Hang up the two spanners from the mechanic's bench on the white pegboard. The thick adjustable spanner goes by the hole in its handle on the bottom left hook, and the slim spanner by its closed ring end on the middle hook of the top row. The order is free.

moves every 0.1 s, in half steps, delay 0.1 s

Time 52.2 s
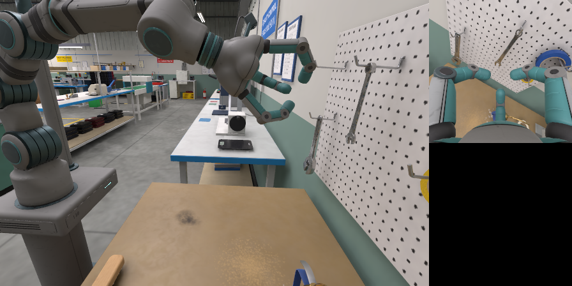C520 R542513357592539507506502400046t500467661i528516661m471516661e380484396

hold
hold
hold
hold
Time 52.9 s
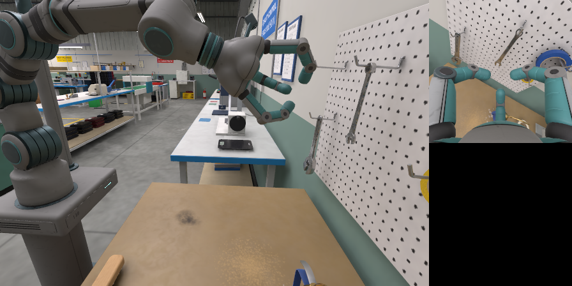C520 R542513357592539507506502400046t500467661i528516661m471516661e380484396

done
